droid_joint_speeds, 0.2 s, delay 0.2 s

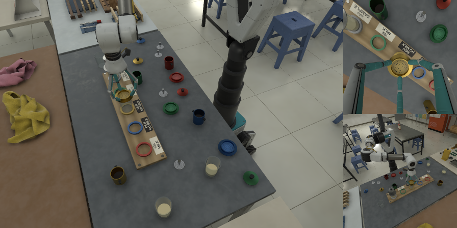R joints 98 25 -107 94 95 -75 -23, 613 -60 126, 0 0 -100, 0 100 0, 54, tips 0 -33 199, 30 17 199, -29 17 199. Torso joints 403. Base. Camera 781 655 860, -31 -54 -78, -86 51 -2

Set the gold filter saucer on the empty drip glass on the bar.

[-0.03, -0.01, 0.00, -0.03, -0.02, 0.01, -0.01, 0.78, 0.000, 0.000, 0.000, 0.000, 0.000, 0.000, 0.000, 0.000, 0.000, 0.000, 0.000, 0.000, 0.00]
